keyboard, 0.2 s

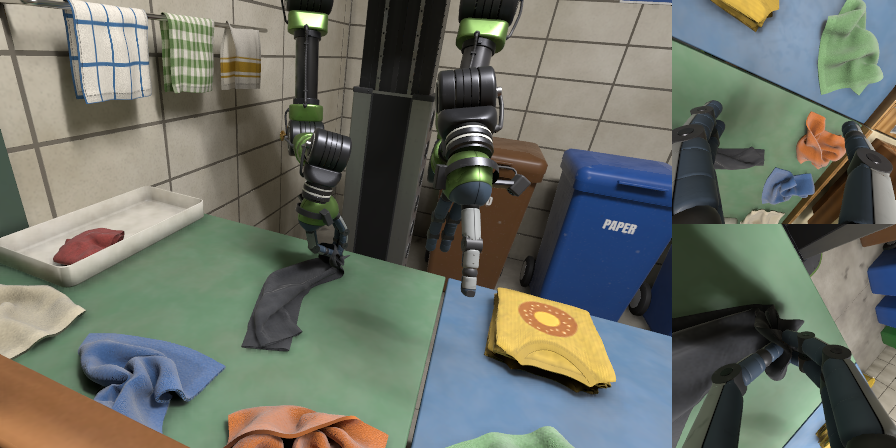R 29 421 755, 36 90 23, 76 -43 49, 0, tips 0 -9 146, 12 6 147, -12 6 147. L 186 261 461, 0 99 -14, -2 -14 -99, 126, tips 0 75 145, 12 -74 147, -12 -74 147. Base. Camera 1273, 4 43 90, 100 -8 0

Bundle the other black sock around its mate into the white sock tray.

R> a11 f4 s7 i4 l6
